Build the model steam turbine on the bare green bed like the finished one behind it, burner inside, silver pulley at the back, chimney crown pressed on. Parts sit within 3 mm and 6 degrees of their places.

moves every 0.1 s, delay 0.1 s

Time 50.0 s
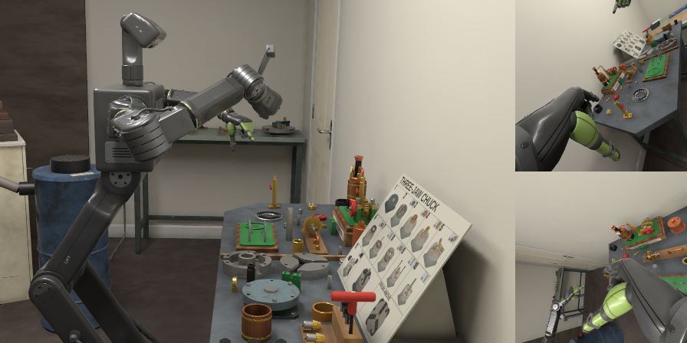C513 R502536643474498596580555523072t515488623i515605624m506544575r490540566l479539560e439555550 L489593765528592471437540567072t515512623i516395624m506457575r490460566l479461560e390553811

R507467483537512530500e478500494
R511468478536511530500e480498495 Le500500499
R513469474535509528500e484498497
R515470471535508526500e487499497
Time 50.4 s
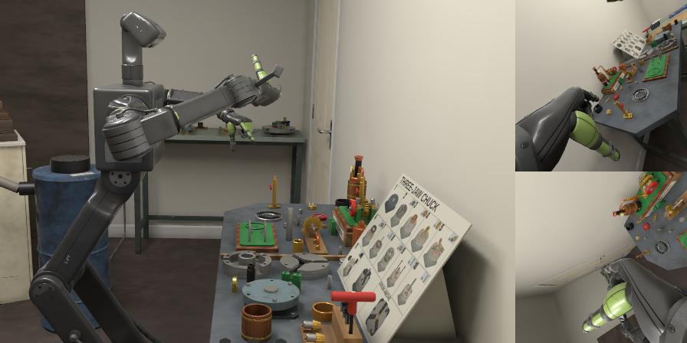C513 R507520635504443582557569545072t515488623i515605624m506544575r490540566l479539560e429555547 L489593765528592471437540567072t515512623i516395624m506457575r490460566l479461560e390553811

R517475469534507526500e489499498
R518480466533507526500e490499498
R519486464533506526500e491499499
R519493463532506527500e491499499
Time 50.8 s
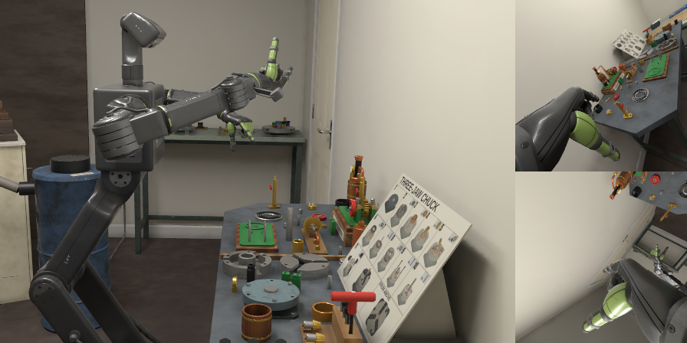C513 R517509620540420545537558572072t515488623i515605624m506544575r490540566l479539560e424554546 L489593765528592471437540567072t515512623i516395624m506457575r490460566l479461560e390553811

R519501464531506527500e491499499
R518509465531505528500
R515515468531504528500
R513520470530504528500
